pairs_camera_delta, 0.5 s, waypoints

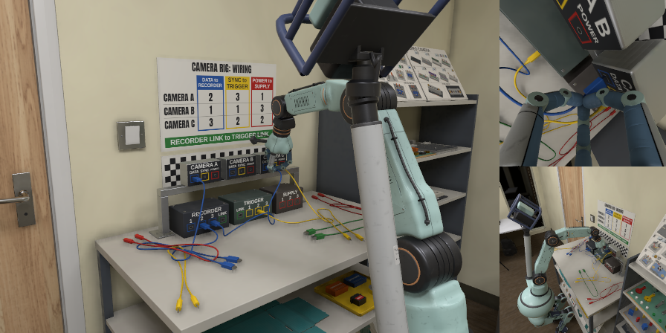R 89 10 1350, -11 81 57, 47 -47 75, 0, tips 0 -7 135, 8 5 130, -6 5 136. Base. Camera 1296, 0 -98 -20

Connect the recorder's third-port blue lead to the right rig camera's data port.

position x=-8 y=-2 z=+10 rotation rx=+0.2 ry=-0.1 rz=+0.1 grip=-1 thumb thumb_x=+0 thumb_y=+10 thumb_z=-7 index index_x=-3 index_y=-2 index_z=-2 middle middle_x=+14 middle_y=-10 middle_z=-12
